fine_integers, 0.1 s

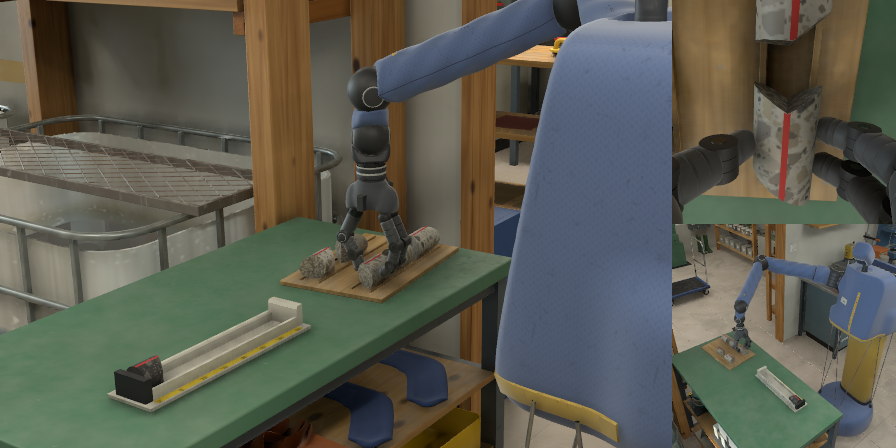R 814 -378 901, -1 0 -100, -98 -19 0, 42, tips 0 -32 176, 15 32 178, -15 32 178. Base. Camera -567 1261 1644, 64 -71 -29, -75 -66 -3
81366,-37803,90123,24219,-19985,-89,4204,0,-3211,17610,1517,3245,17770,-1517,3241,17816,0,0,0

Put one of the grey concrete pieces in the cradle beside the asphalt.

81457,-37810,90637,24220,-19992,-72,2704,0,-904,16763,1517,1272,17290,-1517,1068,17241,-1,1,-3
